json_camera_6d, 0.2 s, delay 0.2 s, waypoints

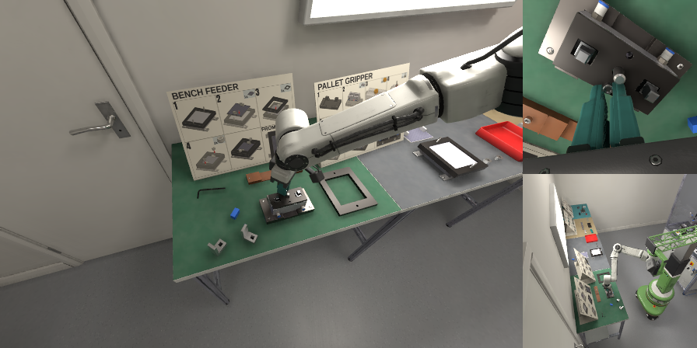R 68 46 607, -1 64 77, -51 66 -55, 9. Base. Head -22 50. Camera 568, 0 -64 -77
{"arm": {"position": [0.068, 0.046, 0.607], "rotation": [0.861, 0.394, -0.321, -0.508, 0.660, -0.553], "gripper": 0.009}, "base": [0.000, 0.000, 0.000], "head": [-0.377, 0.881]}

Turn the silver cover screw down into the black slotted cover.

{"arm": {"position": [0.075, 0.042, 0.609], "rotation": [0.086, 0.767, -0.635, -0.996, 0.064, -0.058], "gripper": 0.000}, "base": [0.000, 0.000, 0.000], "head": [-0.379, 0.879]}
